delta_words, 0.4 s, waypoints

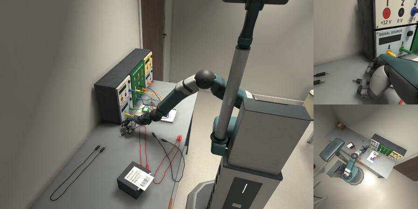R -202 835 883, -60 68 -42, -57 0 82, 12, tips 18 28 106, 18 66 108, 6 44 74. Base. Camera 857, 0 58 81, 100 0 0

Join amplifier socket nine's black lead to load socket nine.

R left 3 down 24 near 3 tipaway 0 close 1t500502500i500498500m500500500 B500500501
